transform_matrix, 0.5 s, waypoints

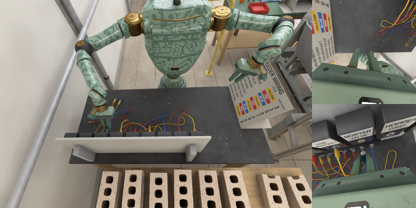R 577 -402 196, 48 1 -88, 0 -100 -1, 13. L 373 293 313, -1 -34 -94, -5 -94 34, 26. Base. Camera 893 -74 969, -51 -6 -86, 0 100 -7
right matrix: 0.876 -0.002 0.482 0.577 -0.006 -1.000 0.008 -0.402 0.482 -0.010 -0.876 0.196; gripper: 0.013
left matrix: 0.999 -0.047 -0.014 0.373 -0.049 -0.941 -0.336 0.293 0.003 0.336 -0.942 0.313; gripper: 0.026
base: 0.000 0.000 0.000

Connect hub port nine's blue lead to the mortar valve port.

right matrix: 0.883 -0.002 0.469 0.603 -0.008 -1.000 0.010 -0.404 0.469 -0.013 -0.883 0.197; gripper: 0.000
left matrix: 0.999 -0.047 -0.014 0.373 -0.049 -0.941 -0.336 0.293 0.002 0.336 -0.942 0.313
